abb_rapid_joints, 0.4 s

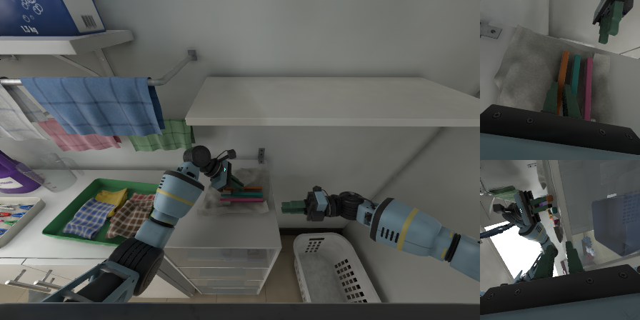R joints 61 54 -74 89 -19 51 -23, 445 -157 900, 5 99 -14, 0 -14 -99, 22. L joints 54 1 -21 79 52 -93 121, 534 0 900, 0 -67 -75, -100 0 -1, 11. Torso joints 473. Base. Head 0 43. Camera 151 0 1398, 73 0 -68, 0 -100 0
T_ROB_R: MoveAbsJ [61.4,54.2,-74.5,88.7,-18.7,51.1,-22.7], vmax, fine, tool0;
T_ROB_R: g_MoveTo 22.1;
T_ROB_L: MoveAbsJ [54.3,0.7,-21.4,78.9,52.2,-92.9,121.3], vmax, fine, tool0;
T_ROB_L: g_MoveTo 10.8;
Set_torso [473.0];
Set_base [0.0,0.0,0.0];
Set_head [0.0,42.9];

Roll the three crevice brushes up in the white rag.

T_ROB_L: MoveAbsJ [54.2,0.7,-21.5,79.1,52.2,-93.0,121.4], vmax, fine, tool0;
T_ROB_L: g_MoveTo 25.8;
Set_base [0.1,0.0,0.0];
Set_head [-0.1,42.9];
